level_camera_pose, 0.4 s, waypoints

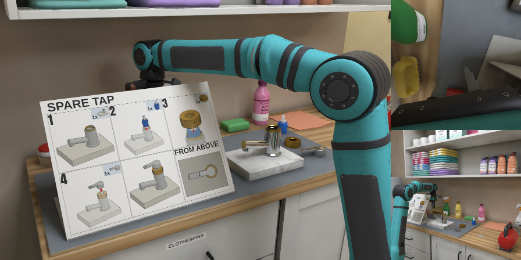R -126 376 1013, -1 100 0, 79 0 -62, 36. Base. Camera 486, 0 35 94, 100 0 0
R469594503499600500579500438036 B500500500

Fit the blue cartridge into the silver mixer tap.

R504594521500600500586500449036
